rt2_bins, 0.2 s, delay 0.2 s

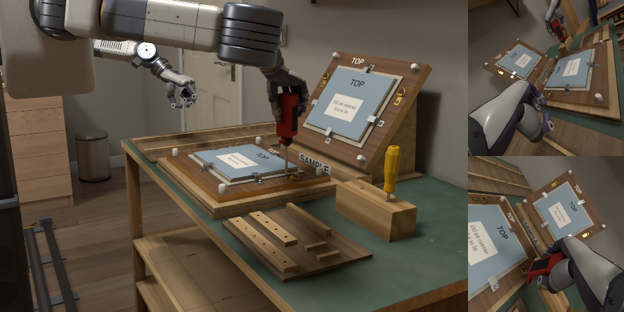R 569 -162 219, 7 -11 -99, 90 43 1, 36, tips 16 21 125, 22 71 125, 4 72 125, -12 72 121, -27 68 110. L 470 270 162, 9 -23 -97, -63 74 -24, 5, tips 17 -33 106, 18 -61 108, 6 -43 74, -9 -40 65, -22 -39 59. Base. Camera -81 -1177 493, 43 85 -30, 89 -45 0

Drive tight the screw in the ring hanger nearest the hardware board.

0 128 128 127 128 128 128 201 128 128 128 128 128 128 128 128 128 128 128 128 128 128 128 128 128 128 128 128 128 243 128 128 128 128 128 128 128 128 128 128 128 128 128 128 128 128 128 128
